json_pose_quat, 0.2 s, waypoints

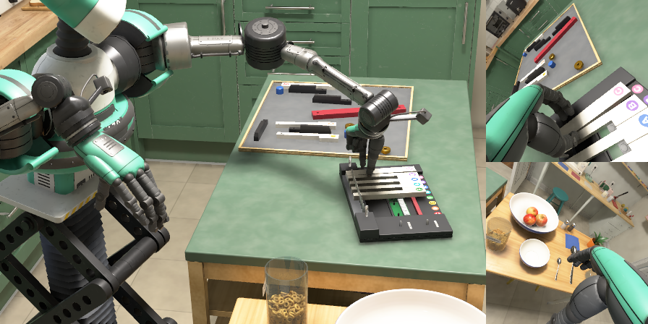R 402 -332 269, 1 0 -100, 100 1 1, 96, tips 15 -12 123, 21 106 124, 4 106 125, -13 107 122, -28 104 102. L 564 354 47, -8 -1 -100, 47 -88 -3, 25, tips 15 -28 124, 24 -68 126, 7 -68 126, -10 -43 56, -22 -41 51. Base. Camera 1086 -1215 915, -42 78 -46, 89 45 -4
{"right": {"position": [0.402, -0.332, 0.269], "rotation": [0.001, 0.704, 0.710, 0.003], "gripper": 0.096, "thumb": [0.015, -0.012, 0.123], "index": [0.021, 0.106, 0.124], "middle": [0.004, 0.106, 0.125], "ring": [-0.013, 0.107, 0.122], "little": [-0.028, 0.104, 0.102]}, "left": {"position": [0.564, 0.354, 0.047], "rotation": [0.004, -0.969, -0.245, 0.039], "gripper": 0.025, "thumb": [0.015, -0.028, 0.124], "index": [0.024, -0.068, 0.126], "middle": [0.007, -0.068, 0.126], "ring": [-0.010, -0.043, 0.056], "little": [-0.022, -0.041, 0.051]}, "base": [0.000, 0.000, 0.000]}

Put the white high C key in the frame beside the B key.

{"right": {"position": [0.403, -0.332, 0.269]}, "left": {"position": [0.564, 0.354, 0.046], "gripper": 0.028, "thumb": [0.015, -0.024, 0.125], "little": [-0.021, -0.041, 0.052]}}
